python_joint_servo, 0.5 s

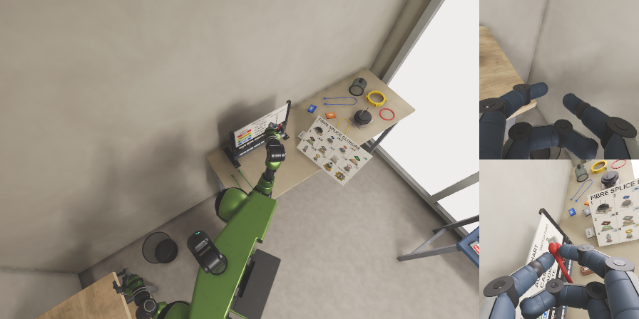R joints 102 28 138 43 -91 123, 66 -748 1382, -4 -82 -57, -87 31 -38, 0, tips 0 -14 147, 12 8 143, -12 -22 97. L joints 17 -18 144 58 -63 74, 508 240 1206, 92 10 -39, 22 -94 27, 0, tips 0 13 145, 12 -21 147, -12 21 97. Torso joints 728. Base. Camera -102 15 2552, 22 -39 -89, -91 -40 -5
right.servo_j([1.778, 0.497, 2.413, 0.759, -1.597, 2.143])
right.gripper.move(0.000)
right.move_thumb(0.000, -0.014, 0.147)
right.move_index(0.012, 0.008, 0.143)
right.move_middle(-0.012, -0.022, 0.097)
left.servo_j([0.301, -0.319, 2.519, 1.004, -1.101, 1.296])
left.gripper.move(0.000)
left.move_thumb(0.000, 0.013, 0.145)
left.move_index(0.012, -0.021, 0.147)
left.move_middle(-0.012, 0.021, 0.097)
torso.move(0.728)
base.move(0.000, 0.000, 0.000)

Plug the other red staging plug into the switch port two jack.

right.servo_j([1.785, 0.586, 2.384, 0.806, -1.567, 2.219])
right.move_thumb(0.000, 0.000, 0.142)
right.move_index(0.012, -0.014, 0.130)
left.servo_j([0.302, -0.319, 2.519, 1.005, -1.102, 1.296])
left.move_index(0.012, -0.022, 0.147)
left.move_middle(-0.012, 0.022, 0.097)
